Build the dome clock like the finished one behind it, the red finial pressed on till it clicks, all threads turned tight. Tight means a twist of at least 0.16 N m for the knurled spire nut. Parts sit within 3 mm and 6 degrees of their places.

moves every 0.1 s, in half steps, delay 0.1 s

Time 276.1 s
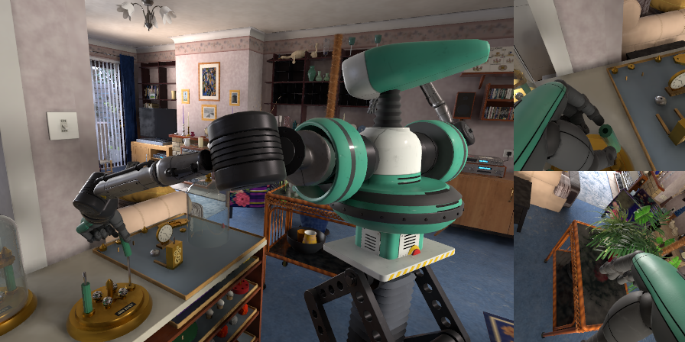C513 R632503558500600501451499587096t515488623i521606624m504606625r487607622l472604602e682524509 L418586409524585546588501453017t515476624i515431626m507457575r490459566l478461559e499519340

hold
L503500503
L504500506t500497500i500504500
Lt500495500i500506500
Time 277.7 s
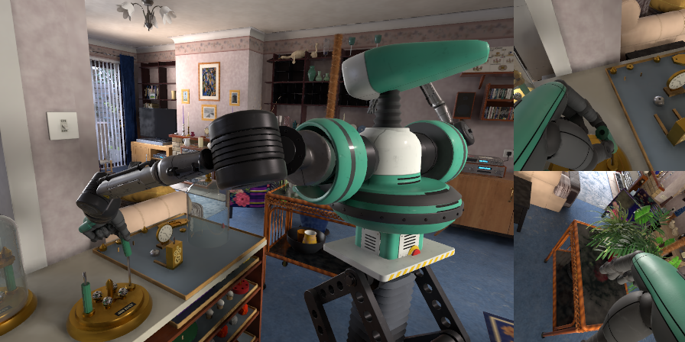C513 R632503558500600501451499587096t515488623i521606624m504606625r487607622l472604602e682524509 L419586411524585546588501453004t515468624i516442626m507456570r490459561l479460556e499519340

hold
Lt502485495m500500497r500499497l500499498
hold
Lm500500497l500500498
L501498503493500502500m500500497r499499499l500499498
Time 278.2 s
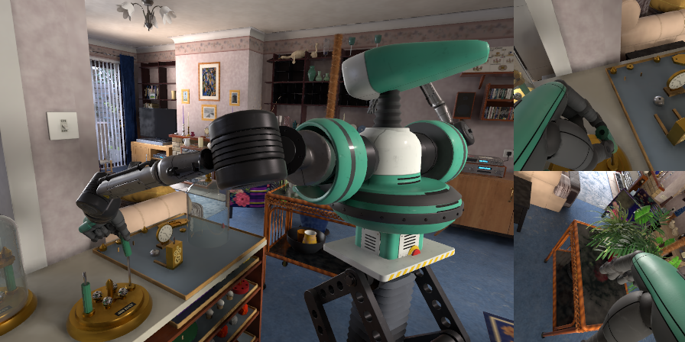C513 R632503558500600501451499587096t515488623i521606624m504606625r487607622l472604602e682524509 L419586410524585546588501453004t515467624i516442626m507456566r491459558l479459553e499519340

L503496508488500504500
L505496510484500507500m500499499r499499499
L505496510484502507500
L503498510484500507500
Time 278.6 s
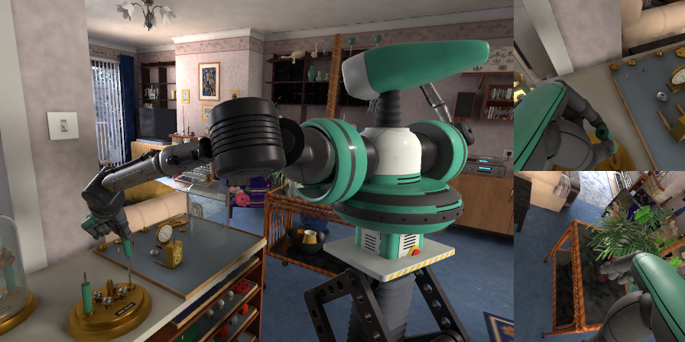C513 R632503558500600501451499587096t515488623i521606624m504606625r487607622l472604602e682524509 L419585412522589539588499453004t516467624i516442626m507456563r490458556l478458551e498514341

L503498510485500505500
L502498505490500503500
L501498503
hold
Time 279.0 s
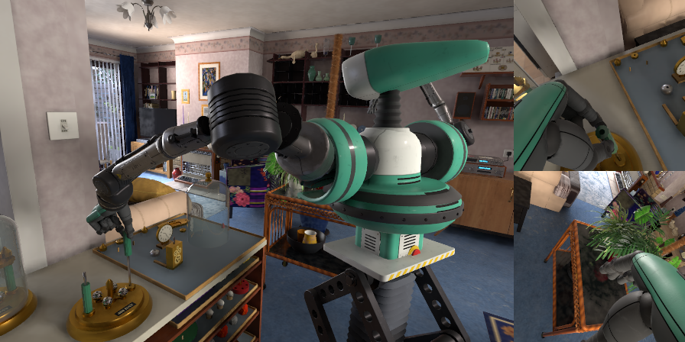C513 R632503558500600501451499587096t515488623i521606624m504606625r487607622l472604602e682524509 L420585413519594530588498453004t516467624i516442626m507455563r490458556l478458551e497508344

hold
L501506498502500501500
L501514498501500503500
L500518500501500503500
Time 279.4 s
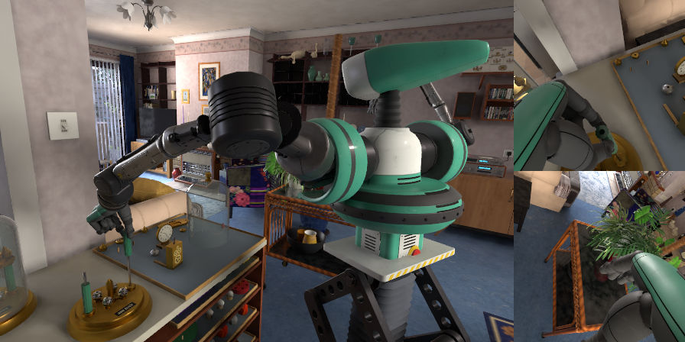C513 R632503558500600501451499587096t515488623i521606624m504606625r487607622l472604602e682524509 L420586413518594530588498453004t516467624i516442626m507455563r490458556l478458551e497508344

L501522498
L501530498
L500538500500502500500t500486496r500499500
L500544500
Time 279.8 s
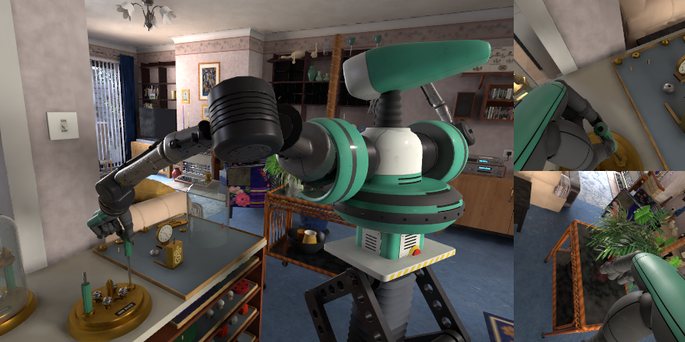C513 R632503558499600501451499587096t515488623i521606624m504606625r487607622l472604602e682524509 L420589413517594531588500453004t517467624i516442626m507455563r490458556l478458551e497509344

L499544502
L500544500
L500544500
L500542500
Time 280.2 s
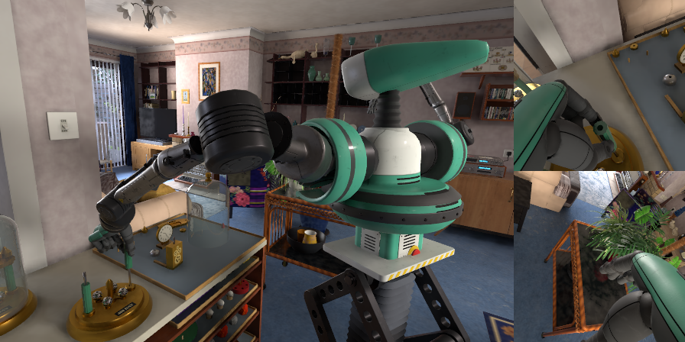C513 R632503558500600501451499587096t515488623i521606624m504606625r487607622l472604602e682524509 L420599413517593531588500452004t516467624i516442626m507455563r490457556l478458551e494514344

L500538500
L501528498
L500518500t501489497i502511497
L500510500t500496499i500504499
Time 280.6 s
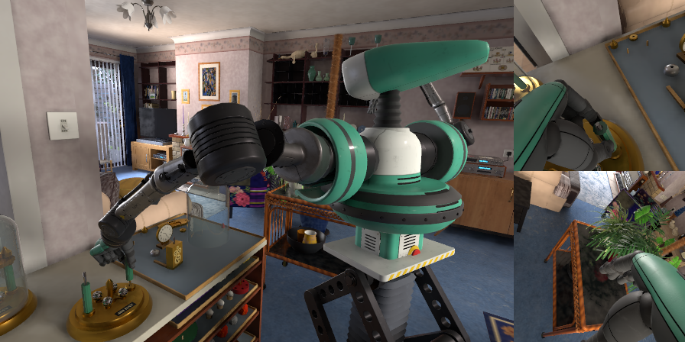C513 R632503558500600501451499587096t515488623i521606624m504606625r487607622l472604602e682524509 L420607413517593531588500452004t516467624i516442626m507455563r490457556l478458551e491518345

Lt500501500i500499500
Lt500501500
L500500500t500502500i500499500
Lt500502500i500498500
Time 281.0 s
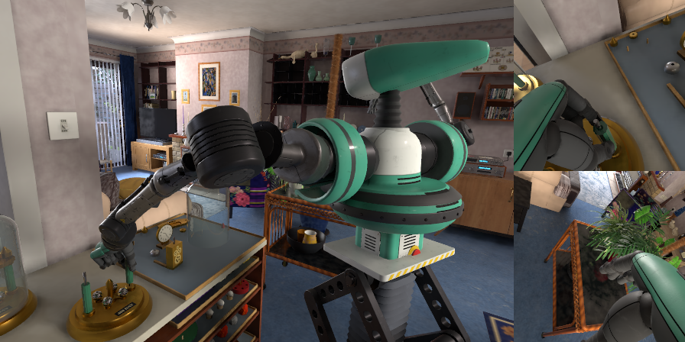C513 R632503558500600501451499587096t515488623i521606624m504606625r487607622l472604602e682524509 L420608413517594531588500452007t515469624i516440626m507455563r490457556l478458551e491519345

Lt500506500i499493499m500500502r500501501l500501501
Lt500504500m500501505r500500503
Lt500501500m500501503r500502506l501502505
Lm500502505r500501503l501501504
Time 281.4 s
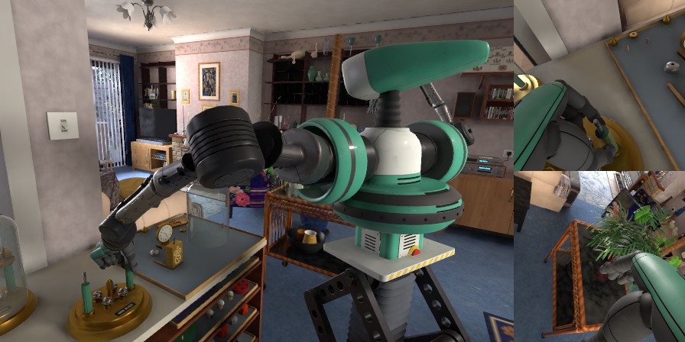C513 R632503558500600501451499587096t515488623i521606624m504606625r487607622l472604602e682524509 L420608413517594531588500452014t515474624i515435625m507456565r490458557l478459551e491519345

L500488500m500502504r500503504
L500474500m500502504r500502503l501501503
L501454498m499500502r500501503
L502434501m499499502r500500502l500501502
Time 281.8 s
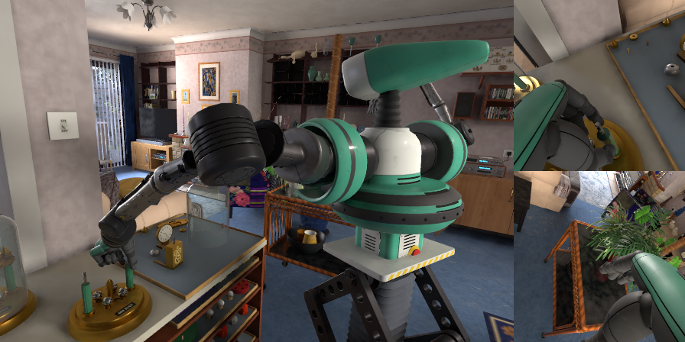C513 R632503558500600501451499587096t515488623i521606624m504606625r487607622l472604602e682524509 L420606413517594531588500452013t515473624i515433625m507458571r490461563l479461556e491517345

L507420509l500500502e522456498
L517416522500504500500m500499502r500499501e523450502
L531422542497508501500i500501500r500499501e518450509
L543432560495510502500
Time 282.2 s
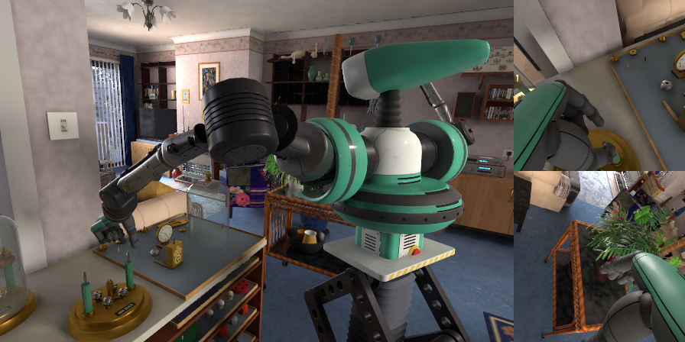C513 R632503558500600501451499587096t515488623i521606624m504606625r487607622l472604602e682524509 L422589415517594531587500451013t515473624i515432625m506458572r490460565l479461559e496508345

L550440569494510504500m500499501
L551444572494510504500
L551444573495512502500
L553444572497512503500
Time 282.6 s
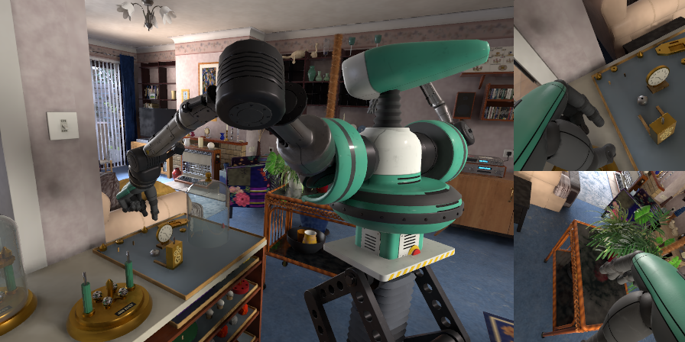C513 R632503558500600501451499587096t515488623i521606624m504606625r487607622l472604602e682524509 L432576429516596525584500445013t515473624i515433625m506457574r490460566l479461559e499496350

L554446570497512503500
L552448570497512503500e502478518
L546454563497510503500e492502505
L536462551497508503500e485518494
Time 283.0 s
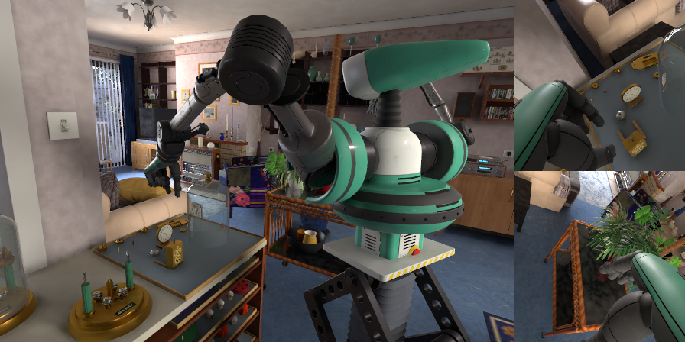C513 R632503558500600501451499587096t515488623i521606624m504606625r487607622l472604602e682524509 L443564445516597520578500438013t515473624i515433625m506457574r490460566l479461559e500488355

L521476530e485520494
L506490511
L502498501
hold
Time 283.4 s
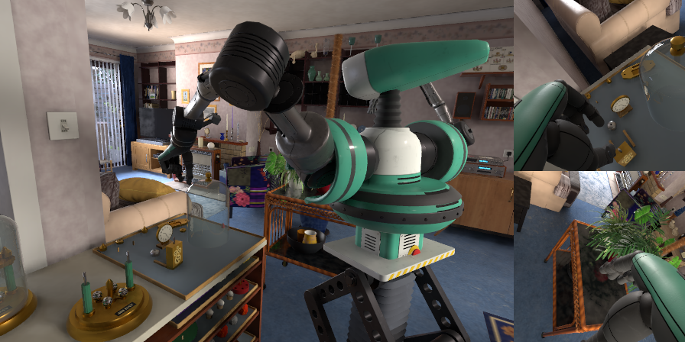C513 R632503558500600501451499587096t515488623i521606624m504606625r487607622l472604602e682524509 L448559452515597518576500435013t515473624i515433625m506457574r490460566l479461559e498490355

hold
Lt500502500i500497501
Lt499512502i499486502
Lt499526502i499473501
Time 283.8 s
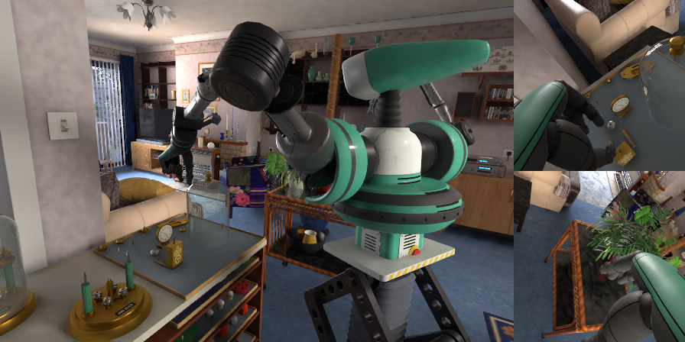C513 R632503558500600501451499587096t515488623i521606624m504606625r487607622l472604602e682524509 L449559452515597518576500435014t515473624i515432625m506457574r490460566l479461559e498491354

Lt500533499i500469498
Lt501526496i501477496
hold
hold
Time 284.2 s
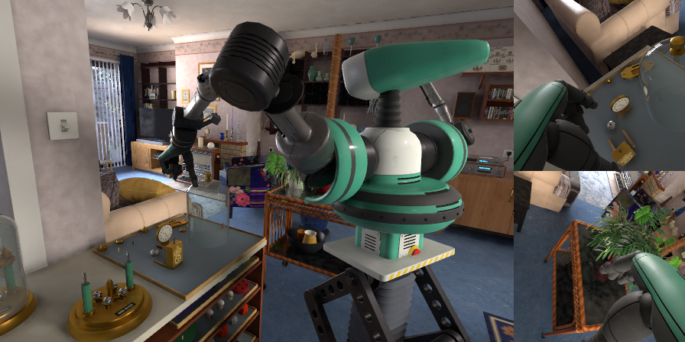C513 R632503558500600501451499587096t515488623i521606624m504606625r487607622l472604602e682524509 L449559452515597518576500435064t515506625i515398625m506457574r490460566l479461559e498491354

hold
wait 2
R500502500 L500502500
R499510502e496512505 L499510502e493524495
R499524502e494528510 L499524502e490548492
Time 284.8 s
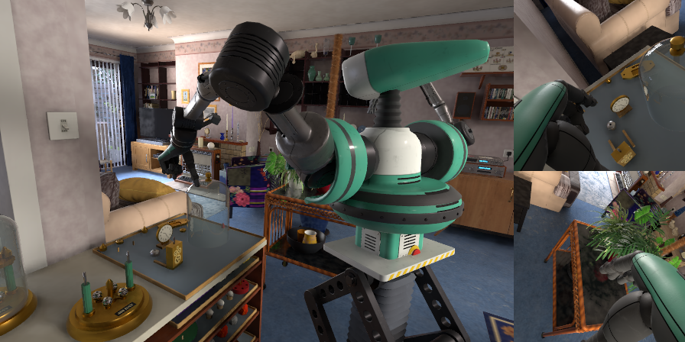C513 R632503558500600501451499587096t515488623i521606624m504606625r487607622l472604602e682524509 L448559452515597518576500435070t515512623i515397625m506457574r490460566l479461559e498491355

R497536501e490542513 L499536502e492560493
R497544503e496546509 L499544502498500499500e495560496
R499552504498500499500e500550504 L499552502e494562498
R502550501e500550506 L500550500e498558499
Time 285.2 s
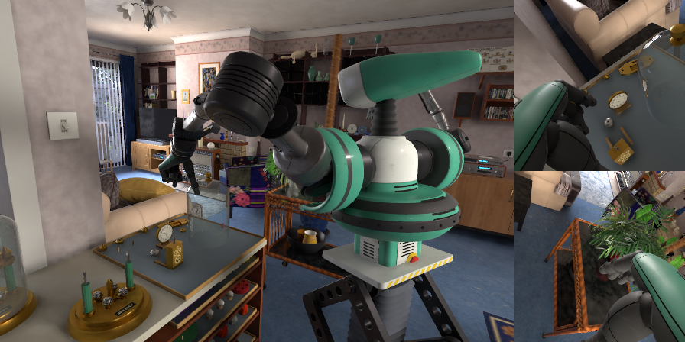C513 R631511559500600501451499587096t515488623i521606624m504606625r487607622l472604602e682532510 L448567452515597517576500435070t515512623i515397625m506457574r490460566l479461559e496502353

R500544500e500546506 L500542500e503552499
R500540500e500542504 L500540500e504550501
R500540500e500542504 L500542500e504550501
R500542500e500542504 L500542500e504548501
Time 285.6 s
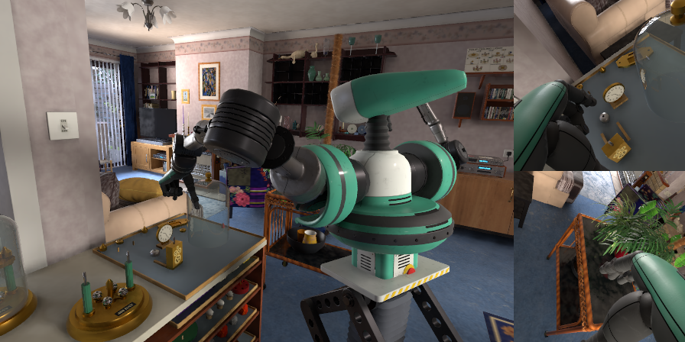C513 R631521559500600500451500587096t515488623i521606624m504606625r487607622l472604602e682543511 L448577452515597517576499435070t515512623i515397625m506457574r490460566l479461559e496514353

R500538500e500538504 L500538500e506546502
R500538500e501538503 L500538500e506548502
R500536500e498540506 L500536500e507548503
R500540500e500540504 L500538500e507550503
